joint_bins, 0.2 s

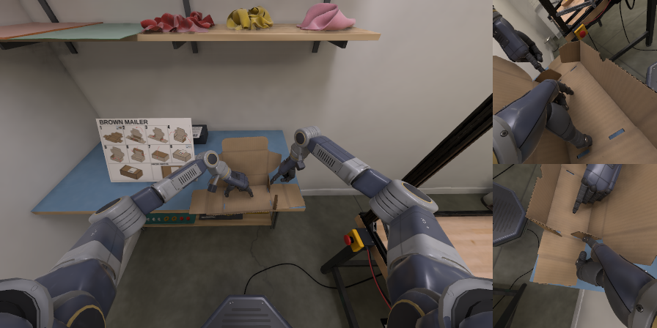R joints 29 71 -77 59 73 -85 -45, 565 -206 870, -14 -46 -88, 27 84 -48, 0, tips 24 84 87, 28 142 99, 5 40 64, -10 37 59, -21 37 54. L joints 22 60 -77 58 91 -65 -66, 538 27 814, 1 -1 -100, 0 100 -1, 68, tips 17 11 122, 15 -101 125, 6 -44 74, -10 -40 66, -21 -39 60. Torso joints 575. Base. Head 0 45. Camera 114 -1 1439, 71 0 -71, 0 -100 0

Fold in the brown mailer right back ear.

119 127 125 128 127 134 153 0 128 128 128 128 130 126 128 128 128 128 128 128 128 128 128 128 128 128 127 128 128 127 141 128 128 128 128 128 128 128 128 128 128 128 128 128 128 128 129 128 128 128 128 128
